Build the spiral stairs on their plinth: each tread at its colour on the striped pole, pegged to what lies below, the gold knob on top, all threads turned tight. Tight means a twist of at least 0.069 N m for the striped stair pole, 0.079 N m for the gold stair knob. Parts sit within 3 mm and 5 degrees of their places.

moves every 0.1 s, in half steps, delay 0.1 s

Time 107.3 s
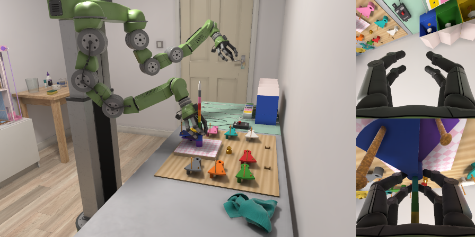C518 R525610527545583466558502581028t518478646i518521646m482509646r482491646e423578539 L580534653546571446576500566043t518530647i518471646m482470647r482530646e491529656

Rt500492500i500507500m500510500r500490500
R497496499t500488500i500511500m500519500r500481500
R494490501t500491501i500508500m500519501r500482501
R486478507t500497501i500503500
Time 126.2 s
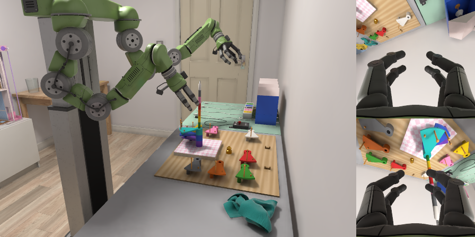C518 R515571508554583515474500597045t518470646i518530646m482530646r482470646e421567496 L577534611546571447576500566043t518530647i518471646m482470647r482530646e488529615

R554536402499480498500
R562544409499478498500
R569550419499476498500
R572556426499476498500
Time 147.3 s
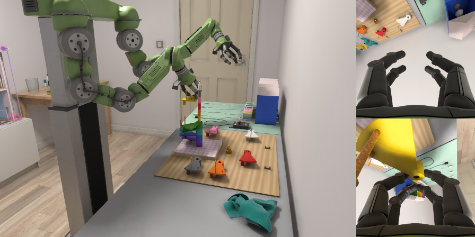C518 R520568572546581538436501577023t518483646i518522646m482507645r482497645e438563516 L577534612546571446576500566043t518530647i518471646m482470647r482530646e488529615

R479408428
R482412424
R488420426
R495428427500496500500
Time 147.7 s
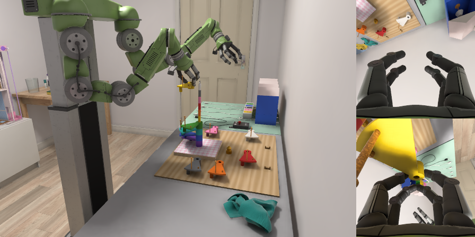C518 R517550557546581537436501577023t518483646i518522646m482507645r482497645e440555511 L577534611546571446576500566043t518530647i518471646m482470647r482530646e488529615

R504434422498492501500
R513436418498490501500
R525444416500486500500
R533456419499484498500
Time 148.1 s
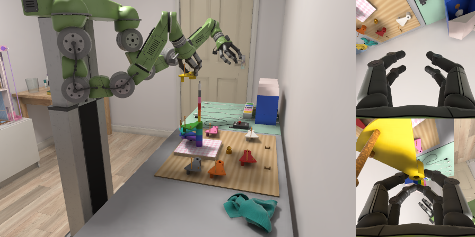C518 R520536540542581541430501571023t518483646i518522646m482507645r482497645e444544504 L577534612546571446576500566043t518530647i518471646m482470647r482530646e488529615

R530484438497488499500
R520510463498492501500
R508512485
R498504496499500498500
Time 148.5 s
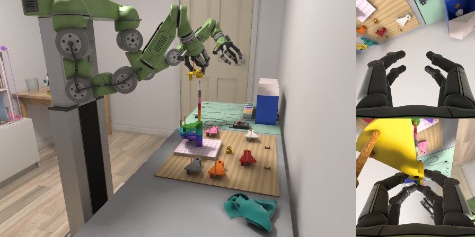C518 R525536531539581543425501566023t518483646i518522646m482507645r482497645e448541499 L577534611546571447576500566043t518530647i518471646m482470647r482530646e488529615

hold
hold
R497512499499500503500
R500524500497498504500 L498498496
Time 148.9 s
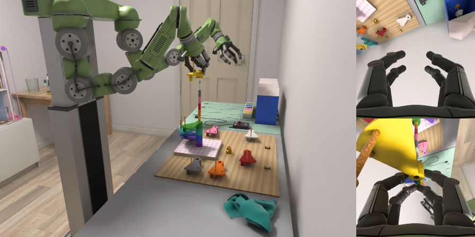C518 R525537531539582542425502566023t518483646i518522646m482507645r482497645e447542499 L576534612546571447575500566043t518530647i518471646m482470647r482530646e488529615

R500528500
R497526499
R496526500
R496526500
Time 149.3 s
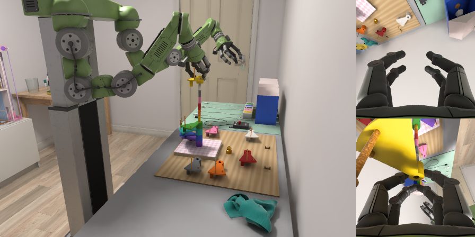C518 R525543531538582542425502566023t518483646i518522646m482507645r482497645e446546499 L577534611546571447576500566043t518530647i518471646m482470647r482530646e488529615

R497532499
R496538497
R497550499
R497562499
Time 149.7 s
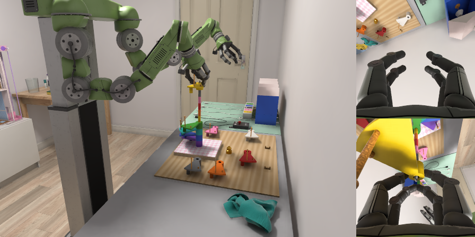C518 R525552531538582542425501566023t518483646i518522646m482507645r482497645e444552499 L577534611546571447576500566043t518530647i518471646m482470647r482530646e488529615

R497566499
R497566499
R497568499
R496568497
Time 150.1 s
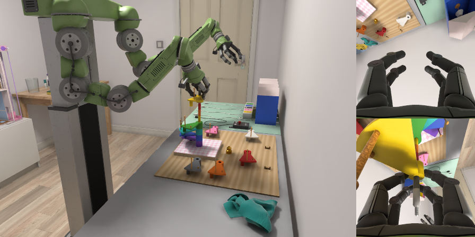C518 R525567531538582542425501566023t518483646i518522646m482507645r482497645e440561499 L577534611546571447576500566043t518530647i518471646m482470647r482530646e488529615

R496562497
R497556499
R497550499
R497542499
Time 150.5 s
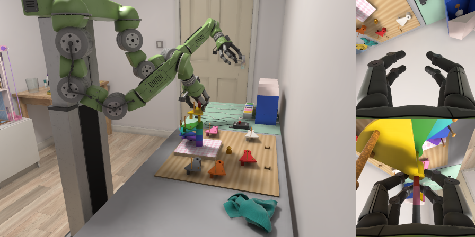C518 R525580531538582542425501566023t518483646i518522646m482507645r482497645e435568498 L577534611546571447575500566043t518530647i518471646m482470647r482530646e488529615

R497524499
hold
hold
R497498499e507506501 Le503498501
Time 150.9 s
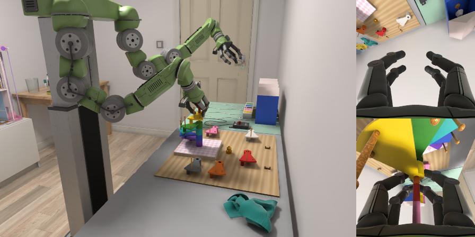C518 R525583531538582542425502566023t518483646i518522646m482507645r482497645e434569498 L577534611546571447575500566043t518530647i518471646m482470647r482530646e488529615

hold
hold
hold
R497504499
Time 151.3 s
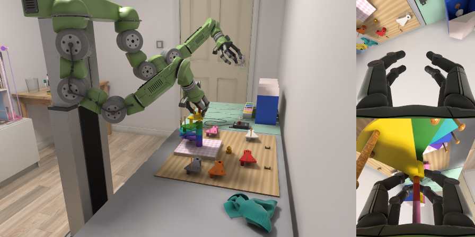C518 R525583531538582542425502566023t518483646i518522646m482507645r482497645e435570498 L577534611546571447576500566043t518530647i518471646m482470647r482530646e488528615

R496508500
R496510500
R497510499500502500500
R497512499t501523489i499468486
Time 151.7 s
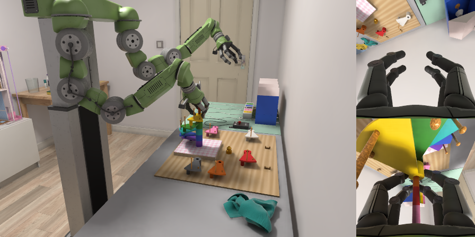C518 R525585531538582542425501566023t518483646i518522646m482507645r482497645e434571498 L577534611546571447575500566043t518530647i518471646m482470647r482530646e488529615

R497510499500500500500
R497508499
hold
hold
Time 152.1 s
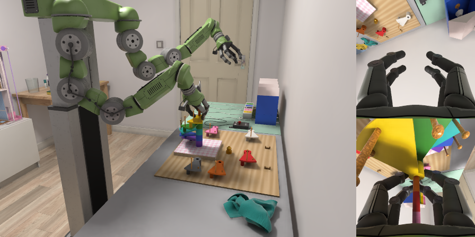C518 R525587531539582542425502566023t518483646i518522646m482507646r482497646e433572498 L577534611546571447575500566043t518530647i518471646m482470647r482530646e488529615

Rt500520491i500472488m500473484r500527483
Rt500508497i500488497m500488495r500512495
Rt500499500i500500501m500500501r500500501
R497500499t500499500i500501500m500501500r500499500
Rt500499500i500502500m500501499r500499499
Rt500499500m500502499r500499499
Rt500496500i500504500m500504500r500496500
R495496498t500488500i500510500m500516500r500484500
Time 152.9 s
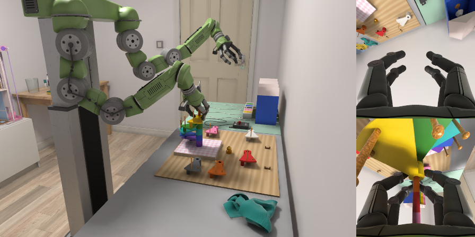C518 R525587531538582542425501566029t518480646i518525647m482510646r482494646e433572498 L577534611546571447575500566043t518530647i518471646m482470647r482530646e488529615

R489486492t500488500i500511500m500519500r500477500
R485472483t500493500i500507500m500516500r500480500
R479460477t500499500i500501500
R475452472t500502500i500498500
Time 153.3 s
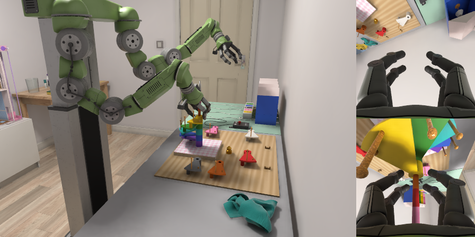C518 R523583529539582542425502566050t518468646i518534647m482527646r482473646e432570497 L577534611546571447576500566043t518530647i518471646m482470647r482530646e488529615

R470440468i500496500
R468434458
R467438443500498500500i500497500
R471448425501496502500
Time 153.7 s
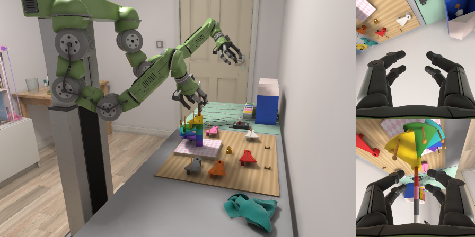C518 R517570521539582542425502566045t518470646i518531647m482529646r482470646e431565495 L577534611546571446576500566043t518530647i518471646m482470647r482530646e488529615

R488480408501494502500
R505514397500494500500
R519542399502494499500
R531558406
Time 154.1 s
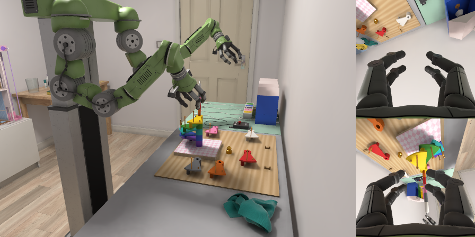C518 R516569501537582544422501563044t518470646i518530647m482530646r482470646e432562488 L576534611546571447576500566043t518530647i518471646m482470647r482530646e488529615

R538566411500498500500
R542570414
R544576422
R542584432501502497500
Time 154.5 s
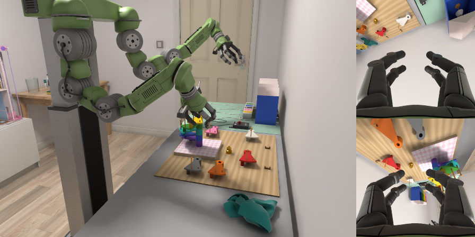C518 R525583482535582546421500561044t518470646i518530647m482530646r482470646e439566480 L577534611546571447575500566043t518530647i518471646m482470647r482530646e488529615

R539596458
R536600487500504500500
R530584510
R521558519
